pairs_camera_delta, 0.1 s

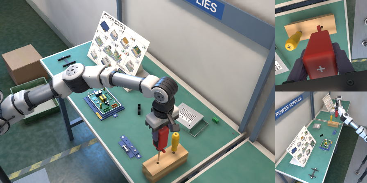R 84 155 1031, 0 72 70, -81 41 -42, 42. Base. Camera 1094, 0 -72 -70

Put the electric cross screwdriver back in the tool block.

position x=+0 y=+1 z=+1 rotation rx=+0.0 ry=-0.2 rz=+0.0 grip=-10 | base forward=+0 left=+0 turn_left=+0.0
